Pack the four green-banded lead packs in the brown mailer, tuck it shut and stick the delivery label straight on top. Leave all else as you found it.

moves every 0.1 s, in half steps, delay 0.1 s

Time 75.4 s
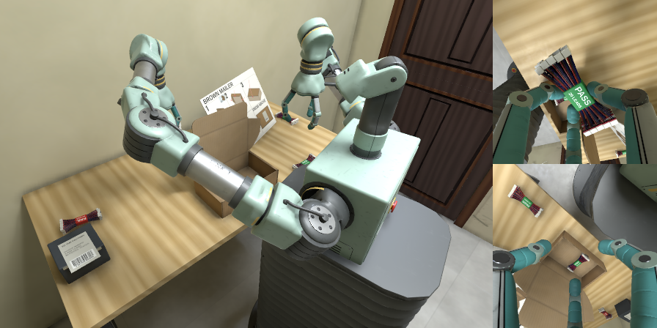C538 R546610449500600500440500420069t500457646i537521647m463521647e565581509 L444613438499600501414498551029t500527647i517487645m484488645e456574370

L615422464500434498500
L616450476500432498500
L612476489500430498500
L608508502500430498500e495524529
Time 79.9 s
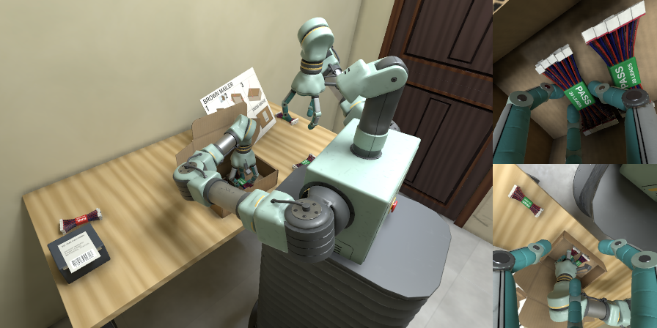C538 R546610450500600500440500420069t500457646i537521647m463521647e565581509 L500687464500600500424500435031t500528647i518487646m484488645e466634403

Lt500508500i510496501m489496501
Lt500508499i510496501m487495501
Lt500507499m490496501
Lt500500499m495498501
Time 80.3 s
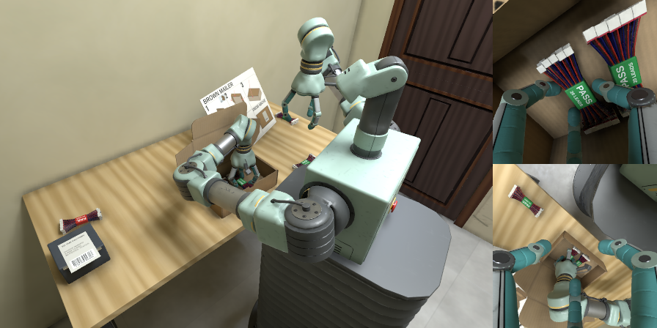C538 R546610450500600500440500420069t500457646i537521647m463521647e565581509 L500687464500600500424500435051t500537647i527484646m473484646e466634402

Lt500498500i502499500
R506514511497506496500 L503476493t500497500
R515546538492516491500 L504436491
R521582567485528486500 L508396486
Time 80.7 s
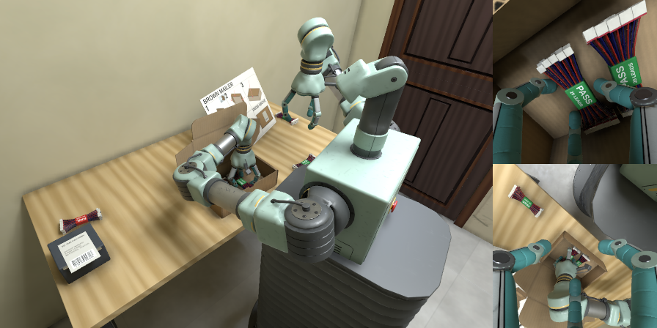C538 R546612451501600499438500421069t500457646i537521647m463521647e568584511 L500686463500600500424500435054t500536646i530482646m470483646e466632403

R523608591483540483500 L510374486
R525622601485548483500 L512376477
R526628605490550481500 L510394466
R531630600497550484500 L505408440498500498500
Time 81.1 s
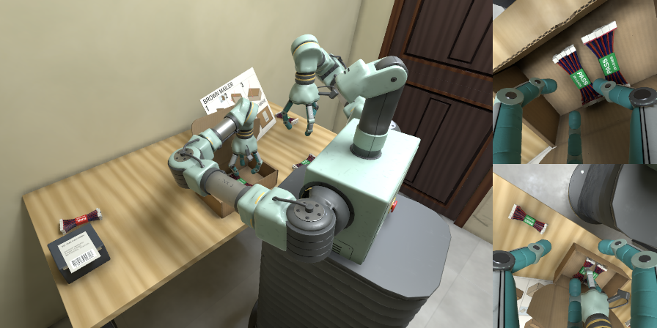C538 R550630466509599488422499438069t500457646i537521647m463521647e589604521 L502666461500600500424500435054t500535646i530482646m470483646e463618402

R536632595502546487500 L502414410
R548630591505542493500 L501408388
R559630587509538496500 L503402373500500498500
R563622578512536500500 L504398369
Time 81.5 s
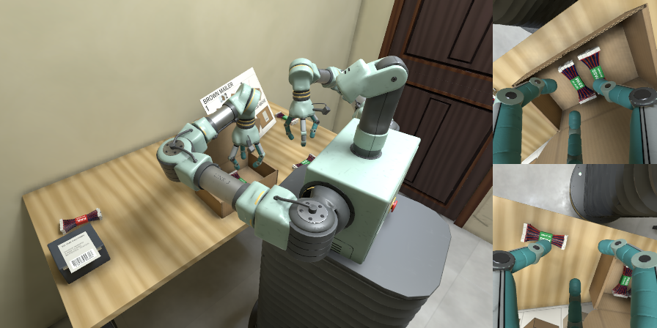C538 R556650481513598484409505458069t500457646i537521647m463521647e607614521 L502653449500600500424500434054t500535646i530482646m470483646e459611396

R563610564515532503500 L504396369
R547582544513526504500 L503402375
R529544523 L501414388498500502500
R509516506 L500436414e487450450
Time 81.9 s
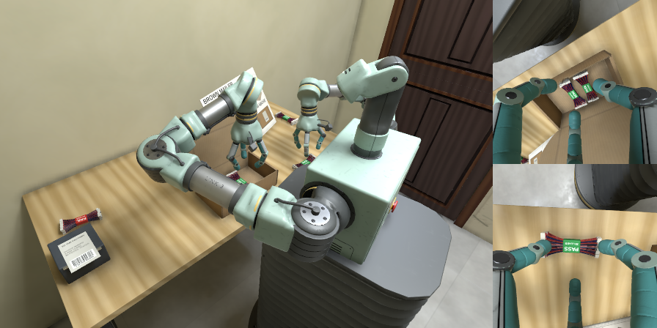C538 R566670493509599488403506478069t500457646i537521647m463522647e628620517 L503636427501600500425501434054t500535646i530482646m470483646e452601384

L501464449e492470469
Le497486486
hold
L502498498500500500500
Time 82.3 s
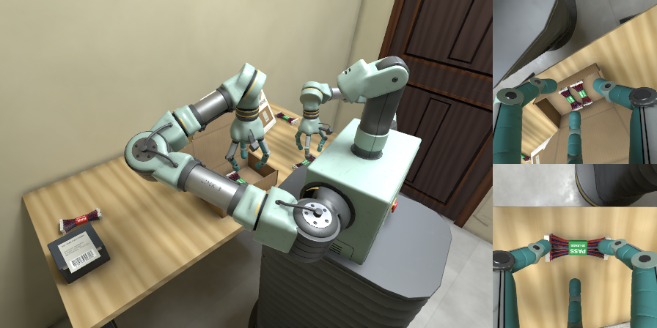C538 R567673494509599490402506480069t500457646i537521647m463522647e630620516 L502628416500600500425500434054t500535646i530482646m470483646e451595378

L502498498
hold
hold
hold
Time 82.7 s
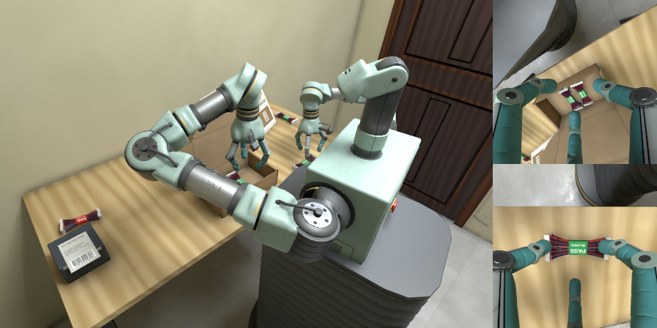C538 R567673494509599490402506480069t500457646i537522647m463522647e630620516 L503628417500600500424500434054t500535646i530482646m470483646e451595378

R498496498
hold
hold
hold
hold
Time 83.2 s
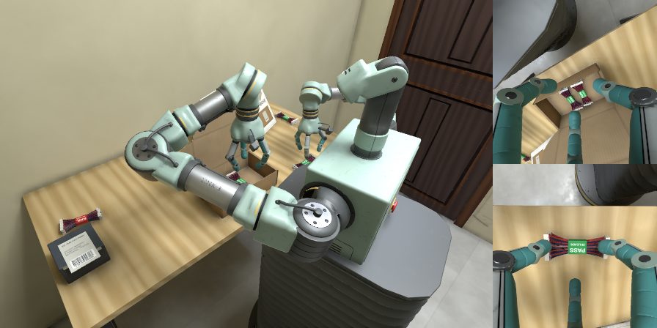C538 R567672495509599490402506480069t500457646i537521647m463522647e630620516 L502628417500600500425500434054t500535646i530482646m470483646e451595378

R498522490502502500500
R499546484
R501564482500502500500
R503564483
R504554487
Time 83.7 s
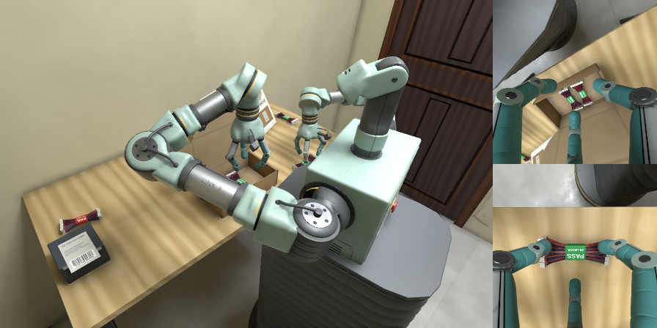C538 R567679493509599490402507481069t500457646i537522647m463522647e629623516 L502628417500600500425500434054t500535646i530482646m470483646e451595378

R502542491
R503524493
hold
R502502498
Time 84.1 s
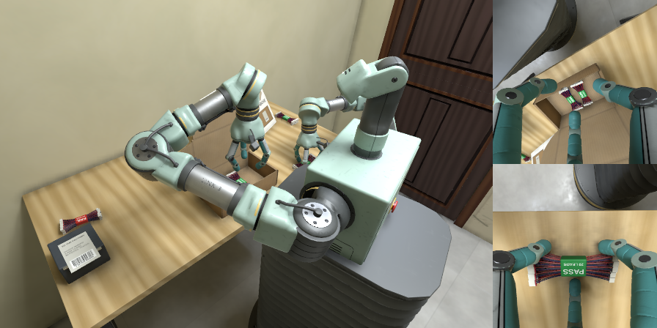C538 R567687492508599490402506481069t500457646i537522647m464521646e630626516 L503628417500600500425500434054t500535646i530482646m470483646e451595378

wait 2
Rm499501501
Rt500508500i493496500m506496501
Rt500512500i490494500m510494501
Rt500512500i490494500
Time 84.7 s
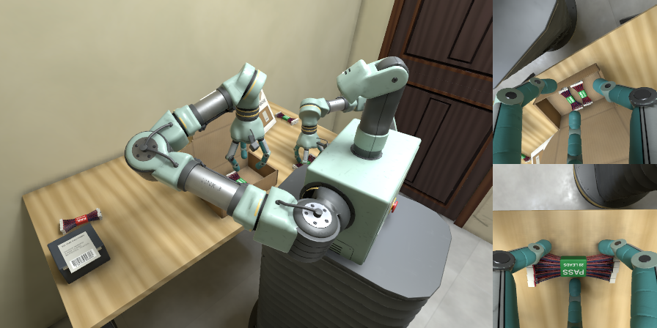C538 R567687492508599491402506481067t500458646i536521647m464521646e630626516 L503628417500600500425500434054t500535646i530482646m470483646e451595378

R503500495t500512500i490494500m510494500
Rt500511500i490494500m511494500
Rt500512500i489494500m508496500
Rt500500499i497499498m503498498
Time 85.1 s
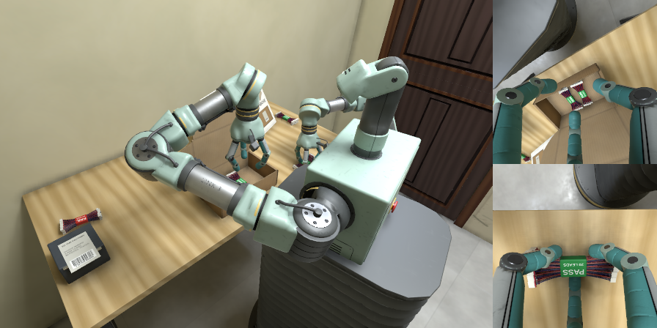C538 R567687492508599490402506481038t500475647i524513647m475515647e630626516 L503628417500600500425500434054t500535646i530482646m470483646e451595378

Rt500501498i495498497m507496497
Rt500503497i492497495m512493495
Rm511494496
R499480496t500506498i490497496m513493495
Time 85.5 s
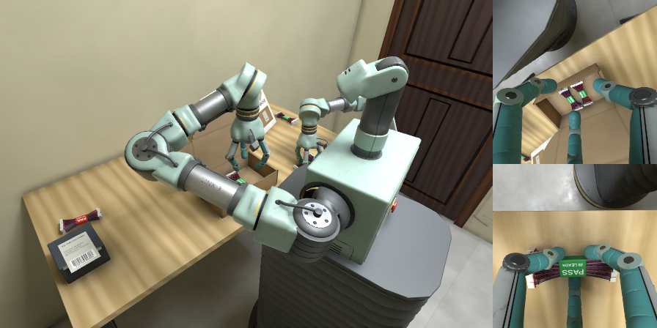C538 R567688492508599490402506481033t500477645i521509645m475514646e630626516 L503628417500600500425500434054t500535646i530482646m470483646e451595378

R499448496500496498500i491498497
R485420495499484496500i493499498
R465410488497466494500m513492495
R435410478496446491500i495501499
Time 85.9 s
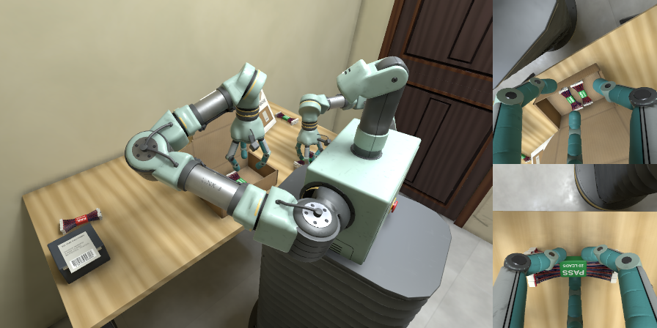C538 R566679491510599490403507476030t500479645i518508644m476514646e625624517 L503628417500600500425500434054t500535646i530482646m470483646e451595378

R404414465496428489500
R379422453495414487500m511492496
R367432443495404487500
R366448438495400487500m512491495
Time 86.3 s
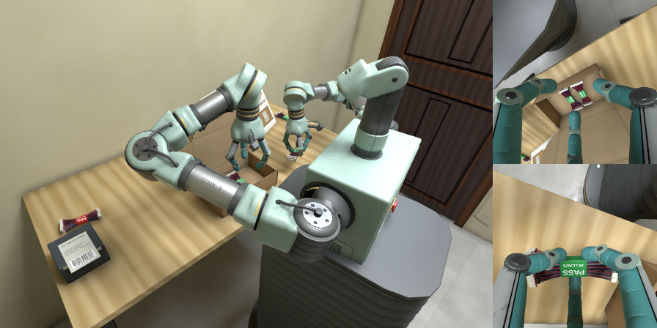C538 R553667487518598493418511444030t500479645i518508644m476514646e604620522 L502628417500600500425499434054t500535646i530482646m470483646e451595378

R372462434496398489500
R376478434498398488500
R378490433500398488500
R382498437504404489500
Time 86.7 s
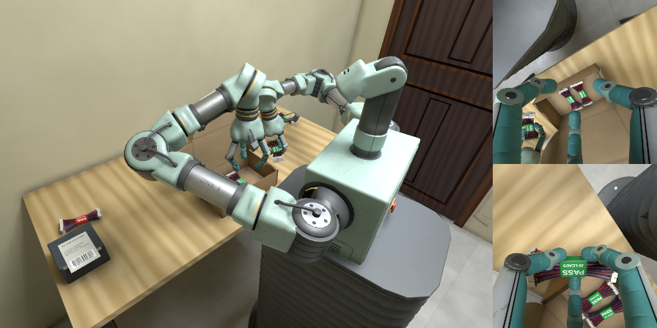C538 R530660477528596504465514407030t500479645i518508644m476514647e569609517 L502628417500600500425500434054t500535646i530482646m470483646e451595378

R388504444506416491500
R413506457507440493500i494502499m512490495
R449504475503466495500
hold
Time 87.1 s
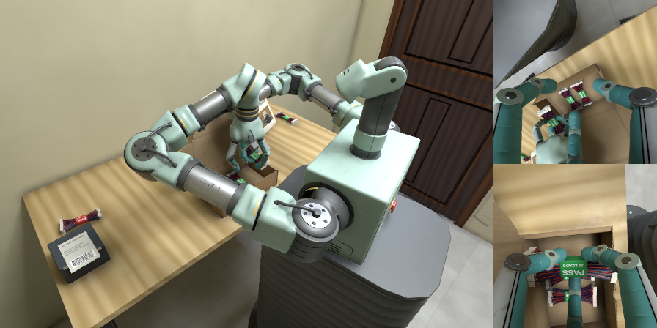C538 R511660468528594521516517403030t500479645i518508644m476514647e545600503 L502628416500600500425500434054t500535646i530482646m470483646e451595378

hold
R504498501500500502500i494498497m513494495
hold
hold
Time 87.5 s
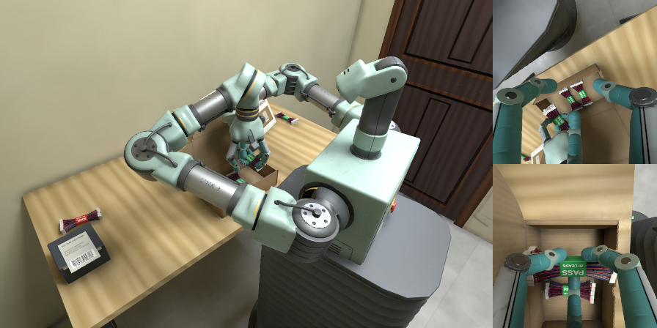C538 R508661467528593523522517404030t500479645i517508644m475513647e543600501 L502628417500600500424500434054t500535646i530482646m470483646e451595378

Ri494500498
Rm512492495
hold
R504498501
hold
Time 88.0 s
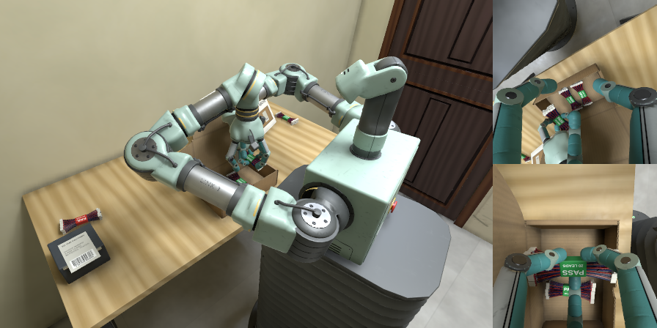C538 R508661467527593523522518404029t500479645i517507644m476514647e543600501 L502628416500600500425500434054t500535646i530482646m470483646e451595378

Ri494501498
hold
hold
R503524504
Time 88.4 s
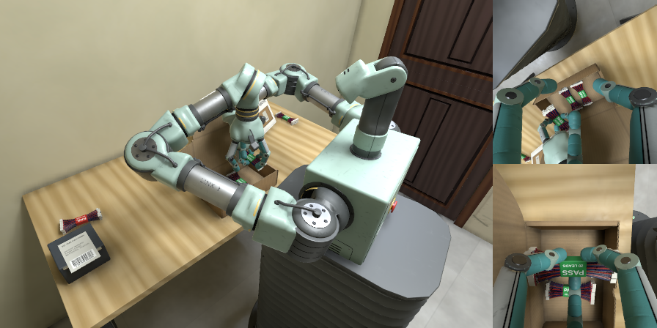C538 R508661467527593523522518404029t500479645i517507644m475514647e543600501 L502628416500600500425500434054t500535646i530482646m470483646e451595378

R506554509
R507580515
R508588519
R507584517
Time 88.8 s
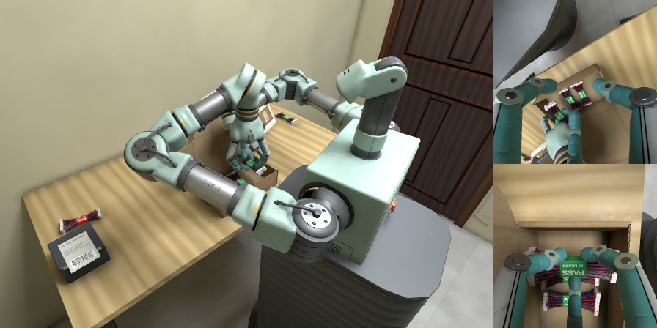C538 R509672469527593523522518404029t500479645i517507644m475514647e544608503 L502628417500600500425500434054t500535646i530482646m470483646e451595378

R507574515
R506556511i494502498m511491495
R503540507
R503520504
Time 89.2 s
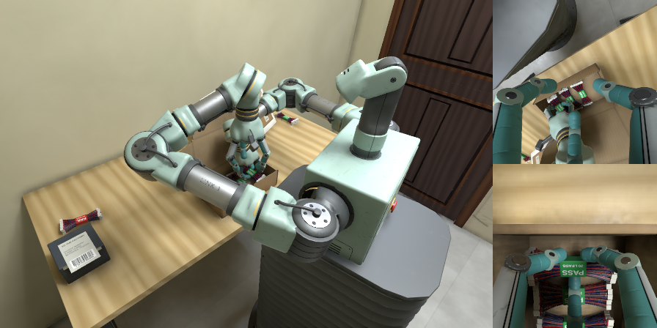C538 R510683472527593523522518404029t500479645i517508644m475513647e545615504 L502628417500600500425500434054t500535646i530482646m470483646e451595378

Ri495499498m513494495
hold
hold
Ri493501498m510493495
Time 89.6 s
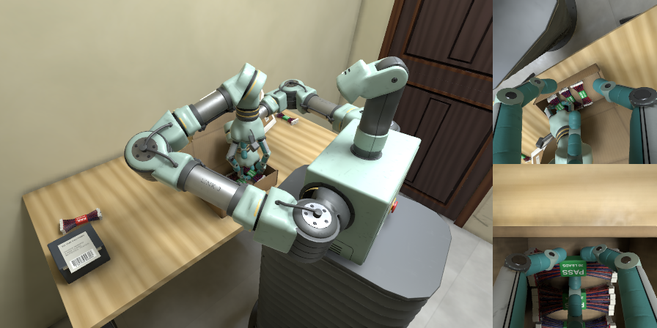C538 R510684472527594523521517404029t500479645i518506644m476514646e546616505 L503628416500600500424500434054t500535646i530482646m470483646e451595378

hold
hold
R502498498
hold
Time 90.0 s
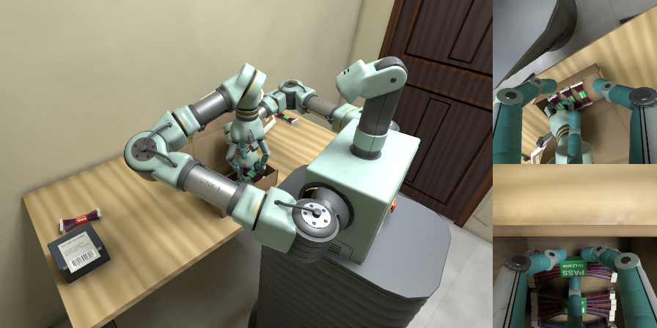C538 R510685472527593523522518404029t500479645i517507644m476514646e545616504 L502628416500600500425500434054t500535646i530482646m470483646e451595378

hold
Rt500502499i497500499m506496498 Lt500508500i507496500m493496500
Rt500499500i499500500m500500501
Rt500498500i501501500m499501500
Rt500497500i502502500m498501500 Li503499500
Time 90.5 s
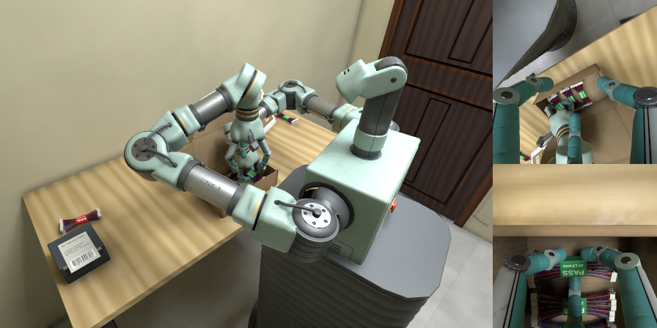C538 R510685472527593523522518404031t500478645i518507644m474514647e545616504 L502628416500600500425500434066t500542646i535479646m465480646e451595378

Rt500496500i504503500m497502499
Rt500490501i510507501m493504499
Rt500489502i511509502m493504500
Ri508507502m493504500
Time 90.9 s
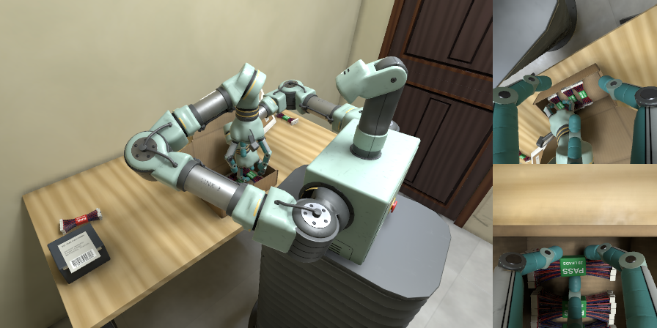C538 R510685472527593523522518404044t500471645i524511645m471517646e545616504 L502628417500600500425500434069t500543646i537479646m463479646e451595378

Rm494503500
Ri502502501m495503500
R499478494 L514478489
R497440486 L537444471
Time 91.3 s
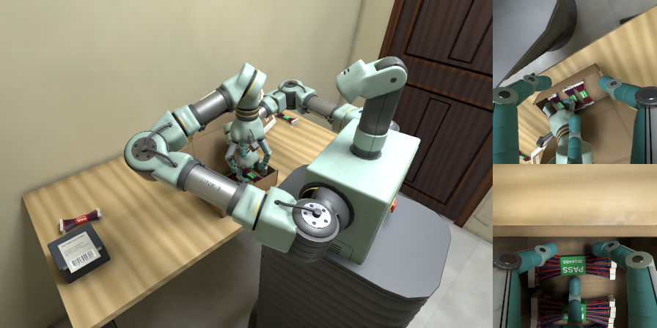C538 R510684472527593523522518404057t500465647i530517647m465520646e545616504 L503628416500600500425500434069t500543646i537479646m463479646e451595378

R496404478m499501501 L559414454e525434512
R497382472m504498501 L569400446e532416510
R501390475m506497500 L561416454
R507410484496502501500m505497500 L537448471
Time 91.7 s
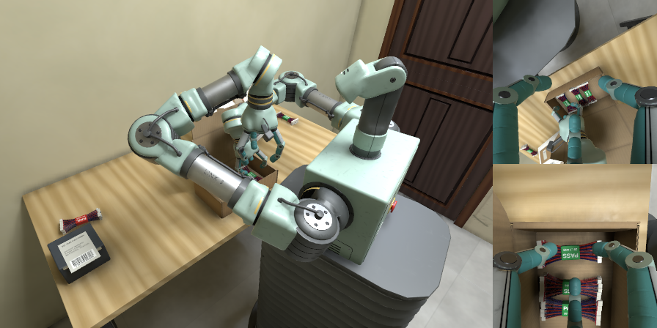C538 R509667468527593524522518404056t500465647i530517647m467519647e544604502 L513613409499600500425500434069t500543646i537479646m463479646e456582381

R526442507492504501500
R551468533491504504500
R581486562489504506500
R604496586489504506500
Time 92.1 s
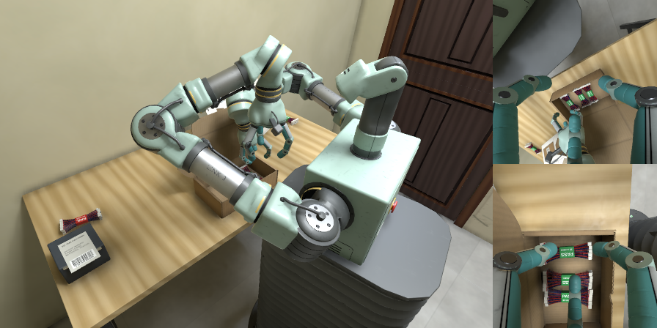C538 R516660472525595519519514403054t500465647i530517647m469518647e553600508 L514610407500600500425500434069t500543646i537479646m463479646e457580381

R613500603489504508500
R613504615491504508500
R604508621491504508500
R595510629493502507500
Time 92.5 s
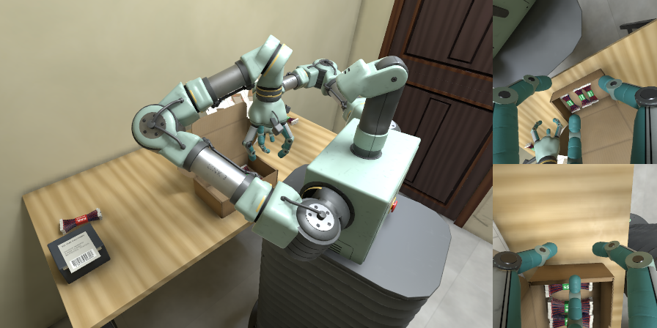C538 R532660489521597513517509402054t500465647i530517647m469518647e575601518 L515610407500600500425500434069t500543646i537479646m463479646e457580381

R586510632494502509500
R577510638496500509500
R567510642496500511500
R558512648498498511500
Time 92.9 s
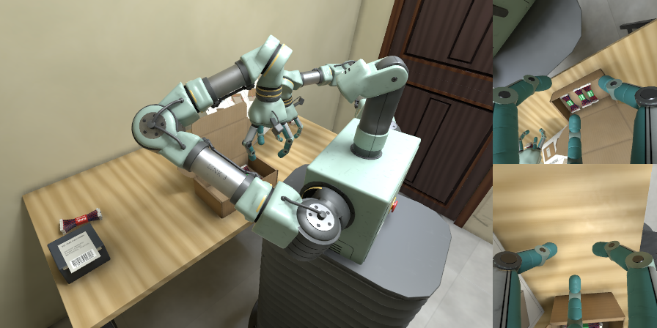C538 R548663515516599508516505401054t500465647i530517647m469518647e608604521 L514610407500600500425500434069t500543646i537479646m463479646e457580381

R549512652500498510500
R541512653500496510500
R533512655500496512500
R527512656500496512500
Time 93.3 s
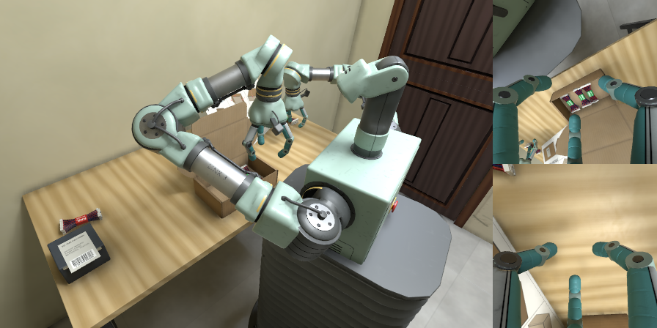C538 R555666541509599506517504402054t500465647i530517647m469518647e618607519 L514610407500600500425500434069t500543646i537479646m463479646e457580381

R521514657502496512500
R515514656505494513500
R509514647505494513500
R504512629505494513500
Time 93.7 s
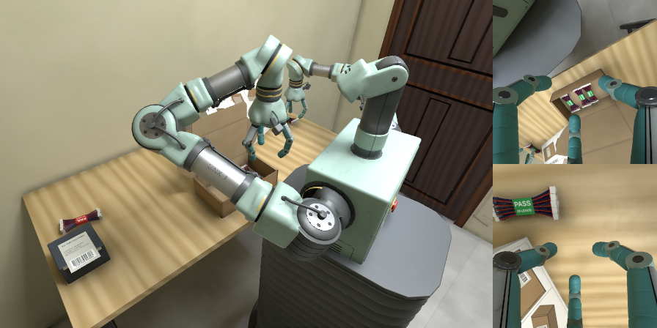C538 R559669569501600506519506402054t500465647i530517647m469518647e613608520 L514610408500600500425500434069t500543646i537479646m463479646e457580381

R501510614504494511500
R500510596506492511500
R497512582507492513500
R496512564507492513500
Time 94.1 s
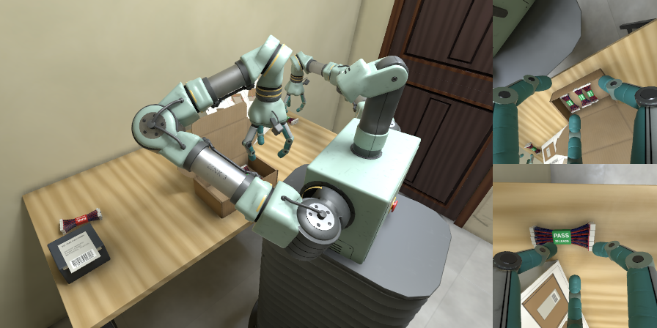C538 R559671586495600508522509403054t500465647i530517647m469518647e603610522 L514610408500600500425500434069t500543646i537479646m463479646e457580381

R497508537
R499502514
hold
hold
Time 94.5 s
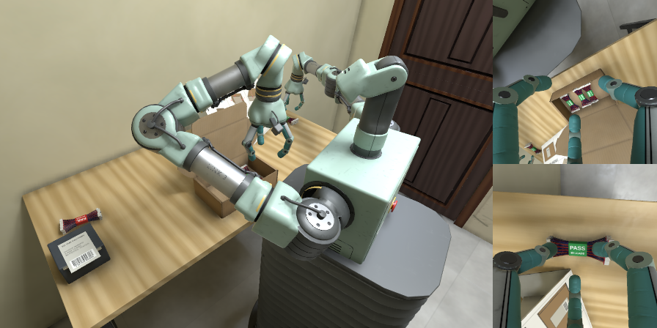C538 R559673593490599509524511404054t500465647i530517647m469518647e592613522 L514610408500600500425500434069t500543646i537479646m463479646e457580381

hold
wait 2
R500496492
R500494490
R500494490
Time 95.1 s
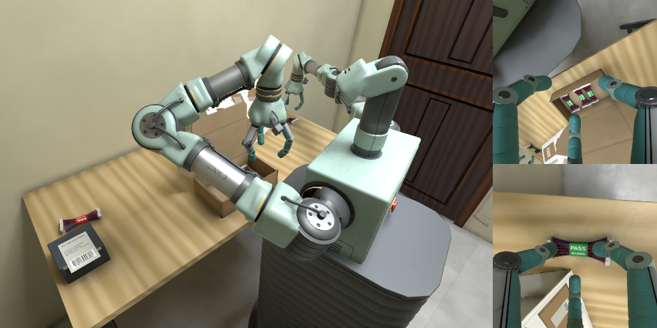C538 R559673593490599510524512404054t500465647i530517647m469518647e592613522 L514610407500600500425500434069t500543646i537479646m463479646e457580381

hold
hold
hold
R503520493500496500500
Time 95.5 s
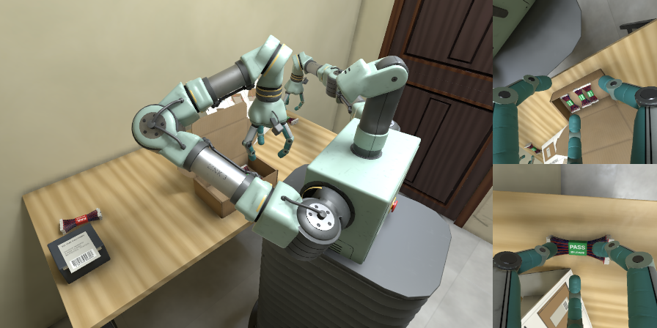C538 R559673592490599510524512404054t500465647i530517647m469518647e593612522 L514610407500600500425500434069t500543646i537479646m463479646e457580381

R505546493500494500500
R503564495
R500564498
R498554498
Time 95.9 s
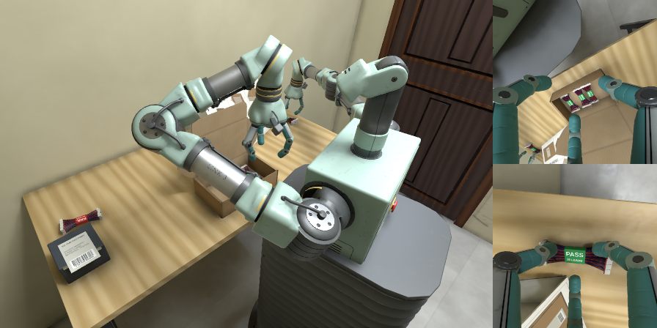C538 R559682593490599509527511404054t500465647i530517647m469518647e591618521 L514610408500600500425500434069t500543646i537479646m463479646e457580381

R497540496
R499522496
hold
hold
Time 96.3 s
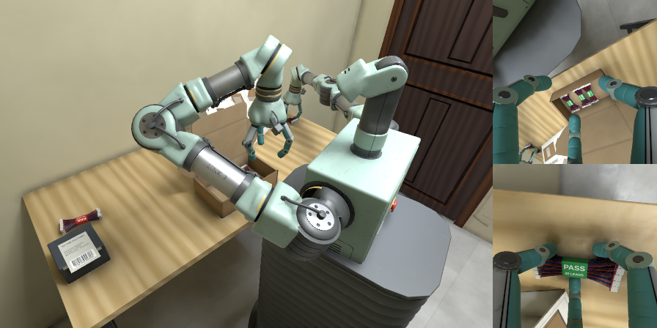C538 R559687593490599509527511404054t500465647i530517646m469518647e587621521 L514610407500600500425500434069t500543646i537479646m463479646e457580381

hold
R501500494
Ri501501501
Rt500508500i494497501m507496500
Rt500512500i490495501m511494500
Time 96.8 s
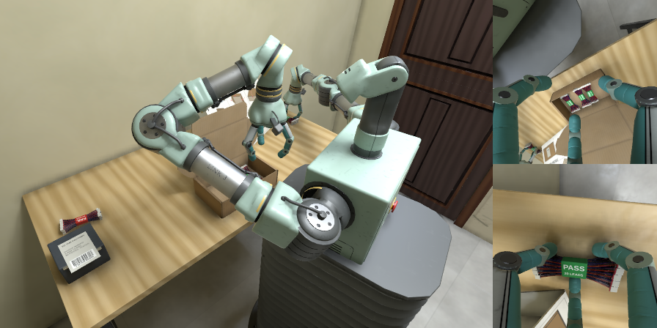C538 R559687593490599509527511404051t500467647i529517646m470517647e587621521 L514610407500600500425500434069t500543646i537479646m463479646e457580381

Rt500512500i490495500m511494500
Rt500510500i489494500m502499500
Rt500502499i498499499m504497498
Rt500504497i495498497m509494496
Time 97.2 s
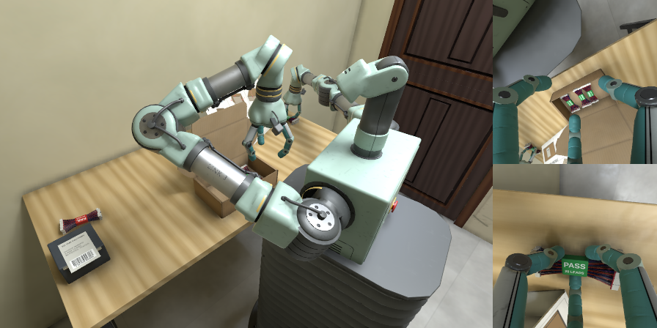C538 R558688593490599509527511404034t500477647i520511647m475515648e587621521 L514610407500600500425500434069t500543646i537479646m463479646e457580381

Rt500505496i493497495m513492494
Ri493497496
R503480493t500508497i492497497m514492495
R503452493
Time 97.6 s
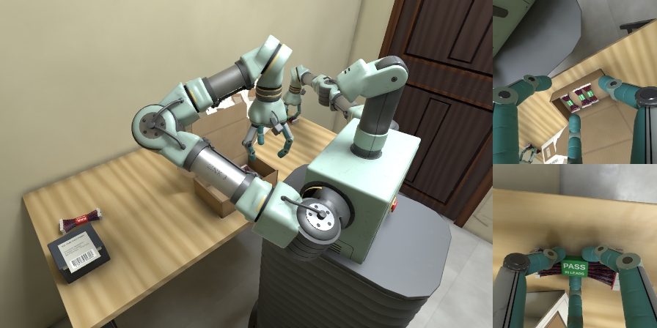C538 R558688593490599509527511404031t500478645i519508644m477515646e587621521 L514610408500600500425500434069t500543646i537479646m463479646e457580381

R505430483500502498500
R511428463495506497500
R519436439493508495500
R519446417491508494500
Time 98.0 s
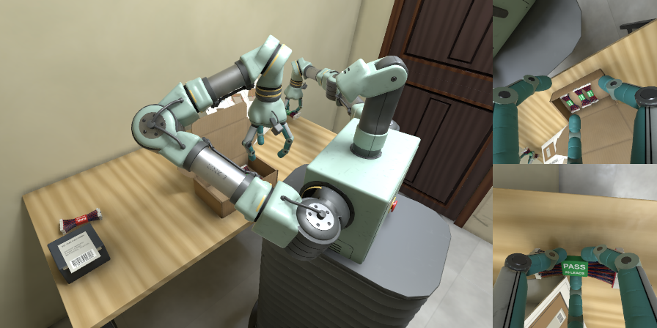C538 R560677589492599508524509403029t500479645i518507644m477515647e598614522 L514610407500600500425500434069t500543646i537479646m463479646e457580381

R514452400489506494500
R498456378488504492500
R484458359490502492500
R471460345492496491500
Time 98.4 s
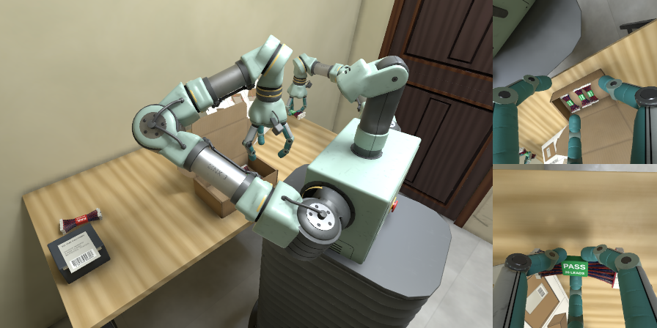C538 R561670570496600502521503402029t500479645i518507644m477515647e615610520 L514610407500600500425500434069t500543646i537479646m463479646e457580381

R466462340495492493500
R470466353495490495500
R478470372497490496500
R488480413
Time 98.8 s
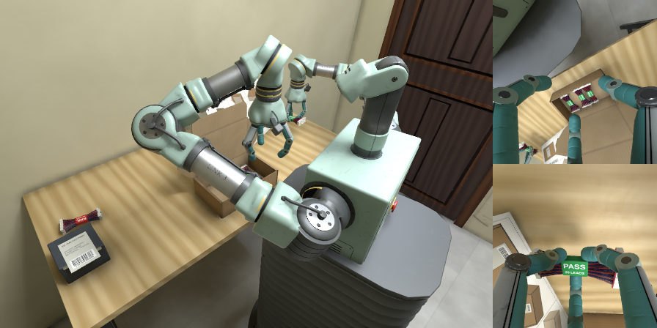C538 R556665548499600501525501403029t500479645i518507644m477515647e621608519 L514610407500600500425500434069t500543646i537479646m463479646e457580381

Rt500505499i493500498m512490495
hold
hold
hold
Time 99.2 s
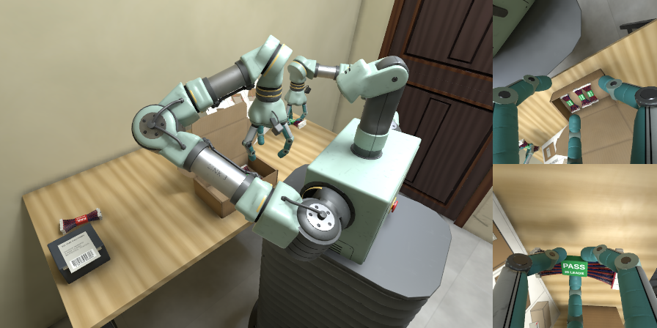C538 R555663540500600500527500404029t500479646i518507644m476514647e622608518 L514610407500600500425500434069t500543646i537479646m463479646e457580381

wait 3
R500496498
R500496500t500506497i494501498m513492494
hold
hold
